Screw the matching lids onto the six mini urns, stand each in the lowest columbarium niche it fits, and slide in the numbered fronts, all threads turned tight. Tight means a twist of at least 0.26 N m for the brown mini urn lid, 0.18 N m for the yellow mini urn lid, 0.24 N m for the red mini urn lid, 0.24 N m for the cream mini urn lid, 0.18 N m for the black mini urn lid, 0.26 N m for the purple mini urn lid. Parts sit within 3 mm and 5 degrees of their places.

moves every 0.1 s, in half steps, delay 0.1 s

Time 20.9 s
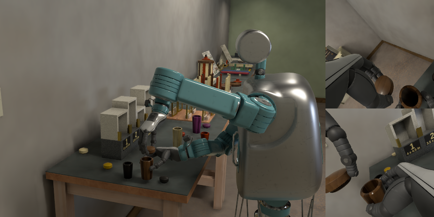C515 R491639557429537440435499576044t516517624i521576626m504576625e578638627 L492620551500600500547500588042t515483624i521425625m504426625e507548506

R506522462e474484492 L500544500e494516509
R502524486499498498500e487492503 L500534500
R500516497e494496505 L500518500
hold
hold
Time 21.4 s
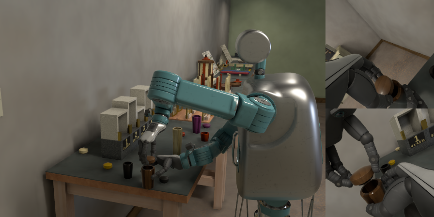C515 R492643552430537438434500575044t516517624i521576626m504576625e574635626 L492627551500600500547500588042t515483624i521425625m504426625e506551508

Rt500517497m501494499
hold
L500504500
R500502500502500499500e492494503 L498510501
Re488490507 L498518501
L498522501
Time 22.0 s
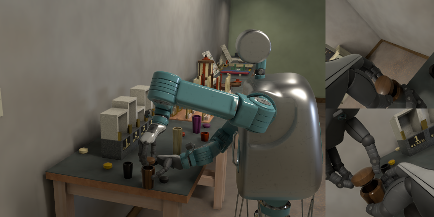C515 R493643552431538439433499575044t516517624i521576626m505576625e573634627 L492629551500600500547500588042t515483624i521425625m504426625e506552508

R498502501502500499500e489492506 L497520500
L499516498
L500512500
L501508502
R500500500500498500500 L500506500500514500500
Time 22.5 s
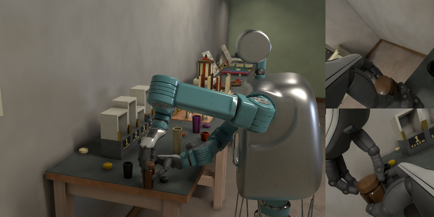C515 R492643552431538439433499575044t516517624i521576626m505576625e572633628 L491633552500600500547500588042t515483624i521425625m504426625e505554509

R498500501500496500500 L500504500500538500500
R498500501500494500500 L500504500500566500500
R498502501500492500500e504504509 L502506499500588500500e508482448
R498502501500492500500e507506510 L502506499502602499500
R498500501500490500500 L503506500500608497500e517506404
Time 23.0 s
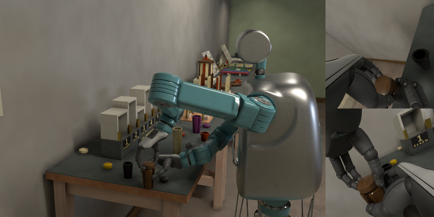C515 R492643552434538435430499571044t516517624i521576626m505576625e572634630 L491633552500600501589500545042t516483624i521425625m504426625e507551499

R498500501500490500500 L504506499499608498500e521528386
R498500501500490500500 L504506499500608500500e531542383
R498500501500490500500 L504506499500608500500e541548383
R497500500500490500500 L503506498502610499500
R496500501500492500500 L502506496502602499500
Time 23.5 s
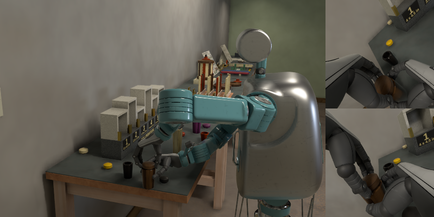C515 R493643552440538430423499564044t516517624i521575626m505576625e572632634 L492633552500600499587500451042t516482624i521425625m504426625e516559471

R497500502500492500500 L503506498502588499500
R497500502500494500500 L503506498500578500500
R497500502500494500500 L502506496500572500500
R497500502501494502500e498500507 L500506497502566499500e500496500
R497500502501494502500e494502512 L500506497500560500500t499485497i500512498e496520498
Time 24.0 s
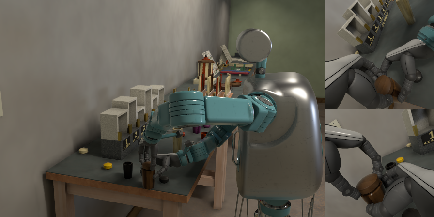C515 R492643552445538426420499560044t516516624i521575626m505575625e572631637 L492633551500600500535500406042t515482624i521425625m504426625e520557465

R497500502500496500500e493500510 L499504496499560498500
R497500502500494500500e494496512 L499506496499570498500
R498500504500494500500e497494512 L500506497500580500500
R498500504500492500500 L500504497500588500500
R498500504500492500500 L499506498499598498500
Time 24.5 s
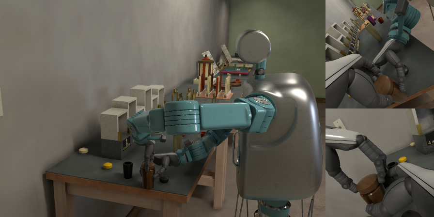C515 R492643552448538424417499556044t516516624i521575626m505575625e570631639 L492633551499600500480500402042t515482624i521425625m504425625e518563467

R498500504500492500500 L499506498499604498500
R498500504500490500500 L499504498500608500500e460514583
R498500504500490500500 L498504497500608500500
R498500504500490500500 L499504498499608498500e469504597
R500500503500490500500 L499506498497608500500t502485498m500507498
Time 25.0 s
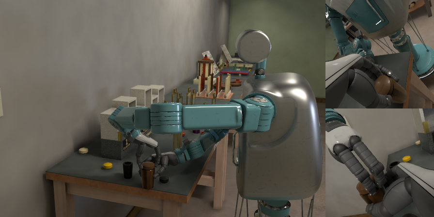C515 R492643552455538419412499548044t516516624i521575626m505575625e569629643 L492633551500600501405500467042t514482624i521425625m504425625e506569491

R500500503500490500500 L497504500498608501500e484498588
R500500503500490500500 L497504500498608501500
R498500501500490500500 L497504500498608501500e495492566
R498500501500492500500 L497504500498600501500
R500500503500492500500 L499504498498584501500
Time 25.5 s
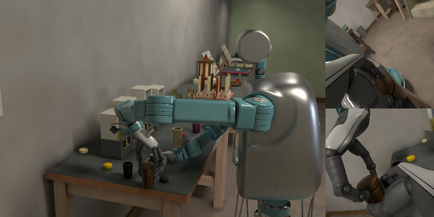C515 R492643552462538416409499541044t516517624i521575626m505575625e568626646 L491633551500600501418499558042t515483624i521425625m503426625e503568509

L499504498499560498500e500492520
R500500500 L499504498499530498500
Rt499517497m500495499
L499504498
hold
Lt500487498i500509499m501504499
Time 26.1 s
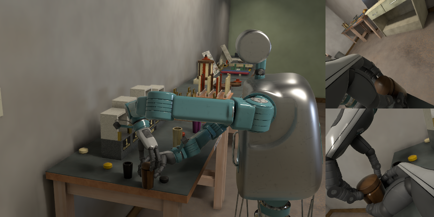C515 R492643552463538415408499539044t516517624i521576626m505575625e567626646 L491633551500600500437500577042t515483624i521425625m503426625e503566511

Lt500495500i500503500m500502500
L498504497500498500500t500501500i500499500m500499500
L498504497500496500500t500501500i500499500m500499500
L495502496500490500500t500501500i500498500m500498500
L496502498500478500500t501502500i500498500m500498500
R501500502500502500500 L499502498500464500500t501505500i500495500m500494500
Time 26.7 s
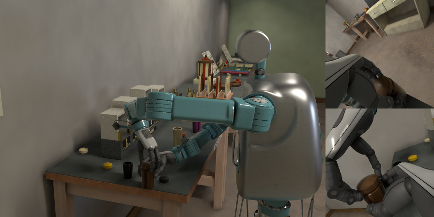C515 R492643552464538415408499539044t515517624i521576626m505576625e567626646 L491634551500600500432500574047t515486624i521423626m503424625e503567510

R502500499500504500500 L502500499500452500500t500506500i500493500m500491500
R502502499500506500500 L500500497500442500500t500504500m501492500e500502477
R502502499500508500500 L502500499500426500500t500501500m501497500
R500500500500508500500 L502500499500410500500
R502500499500508500500 L504500499500400500500e507502434
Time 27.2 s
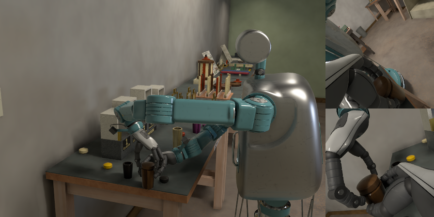C515 R492643552459538417410499544044t515517624i521576626m505576625e569628645 L491634550500600500404500528060t515491624i521416626m504415625e504569502

R502502499501508502500 L503500500500398500500
R502500499501510502500 L503500500500398500500
R502502499500510500500e500504487 L503500500500400500500e526496412
R500502497500508500500e499504488 L503500500500400500500
R502500499500508500500 L501500502500398500500
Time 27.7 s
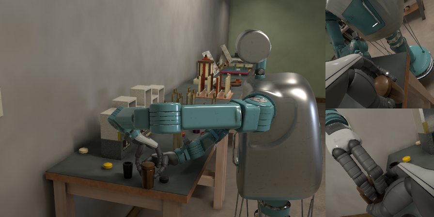C515 R492643552453538420414499551044t515517624i521576626m505576625e570629642 L492634550499600499420499440059t515490624i521416626m504416625e509568481

R500502500500510500500 L501500502502398499500e542484420
R500500497500510500500 L501500502503400500500
R502500499500508500500 L502498503501410502500
R500502500500506500500 L502500503500422500500
R500502500500506500500 L500500503502428499500e516466485
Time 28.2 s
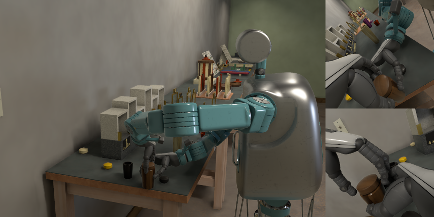C515 R492643552447538424418499557044t515517624i521576626m505576625e571631638 L492634551499600499495499400059t515490624i521416626m504416625e519563466

R500502500500506500500 L501500502502432499500e515482486
R502500499500506500500 L501500502502436499500e511510484
R499500498500506500500 L500500503499436498500e505532484
R499500498500506500500 L497500502499428498500
R500502500500506500500 L496500501498416501500
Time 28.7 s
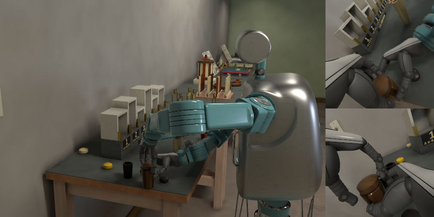C515 R492643552444538427421499561044t515517624i521576626m505576625e571632636 L492634551501600499547499412059t515490624i521416626m504416625e521563463

R502502499501508502500 L496498501500408503500
R502500499501510502500t501517497m499495499 L495498504501402502500
R502500499500510500500 L495500504501398502500
R500502500500508500500 L496502501500398500500
R500500500500508500500 L496500501500398500500e459508597
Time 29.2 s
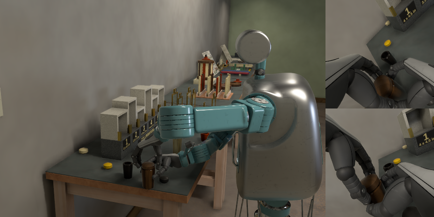C515 R492643552438538432426499567044t515517624i521576626m504576625e573634632 L491634552500600500599500484059t515490624i521416626m504416625e511568478

R500500497502508499500 L497500500498396501500
R500500497500510500500e496498485 L497502500497396500500e473494599
R502502499500510500500e491496489 L499504498499398498500e481462597
R502500499500508500500e490494493 L497500500497408500500e490452583
R502500499500506500500e489492496 L499498498498422501500e499456564
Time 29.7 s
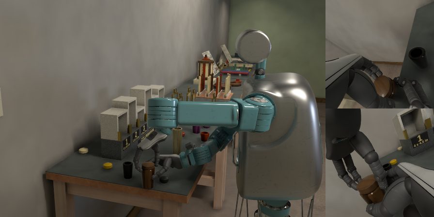C515 R492643552432538437431499573044t515517624i521576626m504576625e572633629 L491634552500600501572500569059t515490624i521416626m504416625e504563502

R500500500500504500500e492494496 L499498498500448500500e502468542
Re496496498 L499498498500476500500
hold
hold
hold
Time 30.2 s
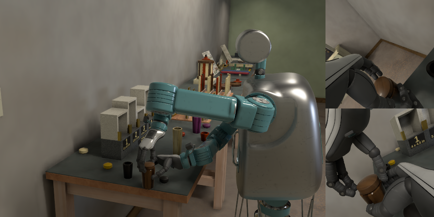C515 R492643552431538439433499574044t515517624i521576626m504576625e571632628 L491634551500600500547500588059t515490624i521416626m504416625e504559507

Rt501524495i500485497m501493498 L501500502t500494500i500504500m500505500
Rt502527493i500483496m501492497 L502498503500502500500
Rt502528493i499481496m500490498 Li500505500m500505500
Rt502528493m500490498 L501498502500502500500t500496500i500505500m500505500
L500500500500504500500t500496500i500505500m500505500
L500500500500508500500t500496500i500505500m500505500
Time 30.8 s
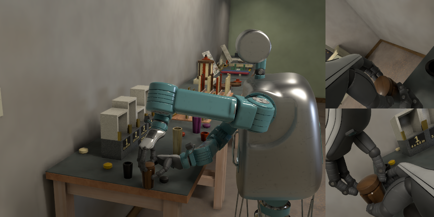C515 R493643552431538439433499574043t515517624i521575626m504575625e571632629 L491633552500600500549500587047t515484625i521422626m504423625e504559507

R500502500500498500500 L500500500500516500500t500501500i500501500m500502500
R500502500500496500500 L500500500500528500500t500491498i500506499m500502499
R499500498500494500500 L500500500500544500500t501480496i500512497m500505498
R497500500500492500500 L501500502500558500500t501473494i500517496m500508498e505484471
R498500501500488500500 L501500502502578499500
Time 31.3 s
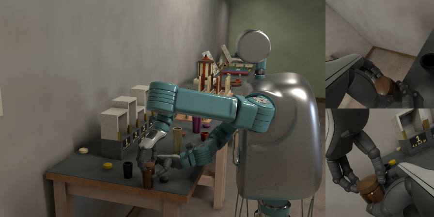C515 R492643552433538437431499572043t516517624i521575626m504575625e570632630 L491633552500600500570500572042t516482624i521425625m504425625e505557503

R498500501500486500500 L501502502502594499500t501474493i499518496m501509498e515482431
R498500501500486500500 L503502500502602499500
R500500500500486500500 L506502501500606500500
R500502500500484500500 L506502501502606499500e536522392
R497500500500484500500 L504502499502604499500e543534389
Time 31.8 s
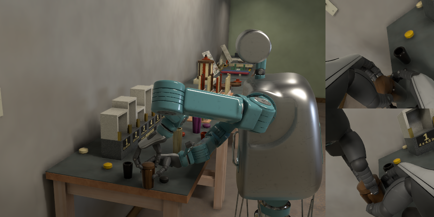C515 R493643553441538429423499564043t516517624i520575626m504575625e570630637 L492633552500600499600500493041t517481624i521425625m504425625e511556480

R497500500500486500500 L504502499502604499500
R496500501500486500500 L504502499502600499500t499475494
R496500501500488500500 L503502500500586497500
R496500501500490500500t500528493i500482496 L503504500500572497500
R496500501500492500500 L502502499502562499500
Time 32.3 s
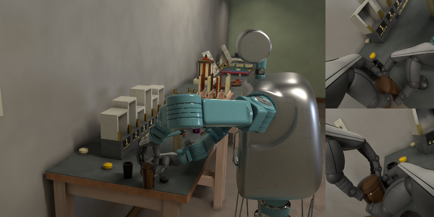C515 R493643552450538423416499554043t516517624i520575626m504574625e569628641 L492634552500600499560499420041t516481624i521425625m504425624e520558466

R496500501500492500500 L500502497502560499500e502506496
R496500501500492500500 L499502498499560498500e496532495
R496500501500492500500e489488516 L500502500499562498500e492546499
R497500502500490500500 L502502499500564500500e488552507
R496500501500488500500 L500502497500578500500
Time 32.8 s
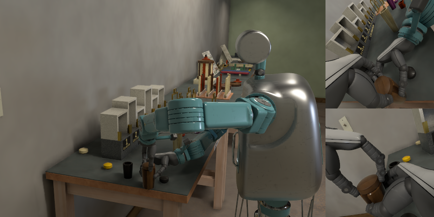C515 R492643552455538419412499548043t516517625i521575626m504574625e567626645 L492634552500600500510500400041t516482624i521426625m504425625e519565465

R496502501500486500500 L501504494498594501500
R497502502500486500500 L500504497499604498500
R498500504500486500500t499529493 L500502500499608498500
R497500502500486500500 L499504498497608500500
R497500502500484500500 L498502497498608501500e464506591
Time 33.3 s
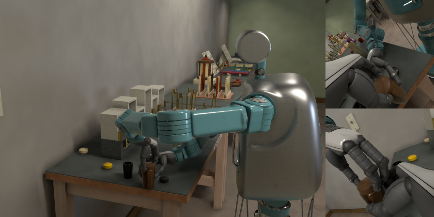C515 R492643552465538414407499537043t516517625i521575626m504574625e565623648 L492634551500600501431501428041t516482624i521426625m504426624e510572480

R497500502500484500500 L498502497498608501500t498474493
R497502502500486500500 L496504498498606501500e475492595
R497502502500486500500 L497504500497606502500
R498502501502484499500 L496504498497606502500e488486580
R498500501502484499500 L496504501498606501500
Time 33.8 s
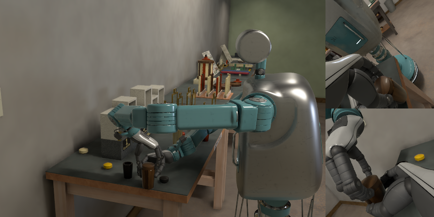C515 R492643552476538410403499525043t515517625i521575626m504574625e563619651 L492634551500600501401500515041t516482624i521426625m504426624e504571502

R497500502500484500500 L496504501498604504500
R497502502500486500500 L496504501498592504500e501482537
R498500501500490500500 L497502502500574503500e502468532
R500500500500494500500 L497504502500544503500
R500500500500496500500 L500504503t493474493i500514497
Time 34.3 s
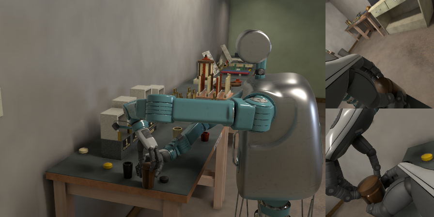C515 R492643553485538409401499515043t515516625i521574625m504574625e561615653 L491633551501600500440500580039t519481624i521428625m504425625e503566511

R499502498
hold
hold
R497502500500496500500 Lt492476493m501510498
R497502500500494500500
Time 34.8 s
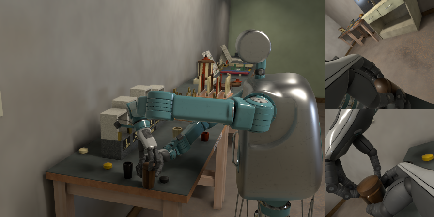C515 R492643553486538409401499515043t515516625i521574625m504574625e561615653 L491633551500600500442500581038t519480624i521428625m504425625e503566511

R497502500500492500500
R497502500502492499500
hold
hold
Rt500528493i500485497m500494498 L502508503t495483496i499509498m501508498
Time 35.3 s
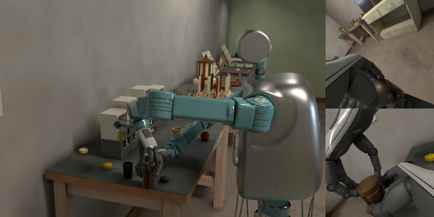C515 R492643553490538408401499510043t515516625i521574625m504573625e560613654 L491633551500600499442501581037t518479624i522429625m504425625e503566512

Rt500526494i500487497m500495499 L505508504501500502500t498494499i500503499m500503499
Rt500524495i500488498 L508508507501496502500t500501500i500499500m500499500
R497502500500500500500t500523495i500489498m500496499 L510510507501490502500t499501500i500499500m500498500
R497502500500502500500t500522495i500490498 L509510506501478502500t498501500i500498500m500498500
Rt500521496 L504506502501464502500t498500500i500499500m500498500e500502490
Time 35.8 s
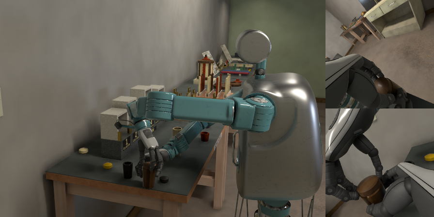C515 R492643553490538408401499510043t514516625i521574625m504574625e560613654 L492634551500600499438501578044t519484624i522426625m504424625e503567511

R497502500500504500500 L500504500500456500500t498503500i499495500m500495500
R497500500500506500500t500520496 L500502500500450500500t497506500i499491500m500492500
R500500500500506500500 L502502499500438500500t497506500i499490500m500494501
R502500499500506500500 L500500497500428500500i499495500m500497500e502502460
R502502499500506500500t501519496 L502500499501434502500t499501500i500499500
